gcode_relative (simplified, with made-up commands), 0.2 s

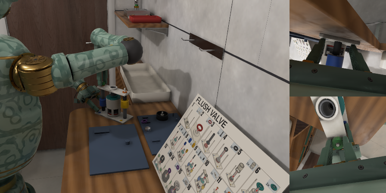R 493 -149 160, 0 0 -100, -99 15 0, 23. L 494 -134 22, -9 -86 -51, 99 -10 0, 55. Base. Camera -426 -845 594, 82 41 -40, 46 -89 3

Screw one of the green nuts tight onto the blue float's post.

T1 G91 G1 X-0.3 Y-0.2 Z-0.2 A0.0 B0.0 C-21.8 S12.7
